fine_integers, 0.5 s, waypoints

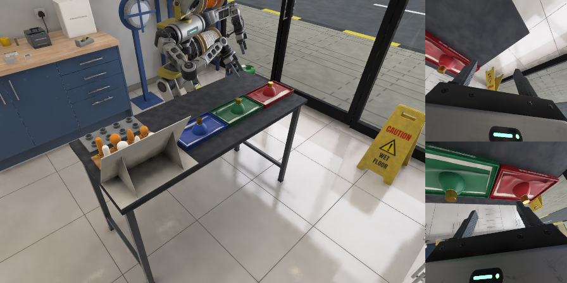R 472 -26 196, 59 13 -80, -21 98 0, 84. L 343 296 202, 33 10 -94, -31 95 -1, 80. Base. Camera 1182 -1470 967, -41 65 -64, 85 53 0
47246,-2613,19595,-2563,24845,901,8442,34258,29630,20179,-4390,27595,617,7979,0,0,0

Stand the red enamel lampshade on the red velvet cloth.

42774,-7228,20584,-1854,25208,547,8841,34287,29555,20211,-4283,27545,709,7979,-1,-2,1
